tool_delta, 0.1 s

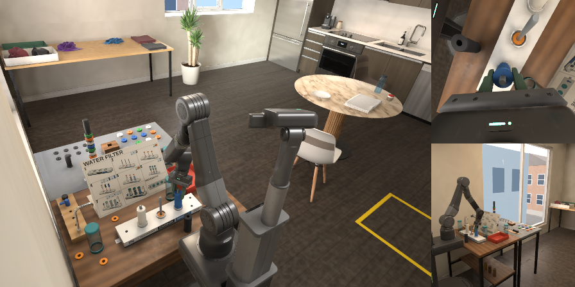R -111 1014 1012, -10 97 -24, -92 0 38, 39. Base. Camera 1141, 4 56 83, 100 -8 0

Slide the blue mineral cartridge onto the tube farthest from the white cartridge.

R500501499500500500515
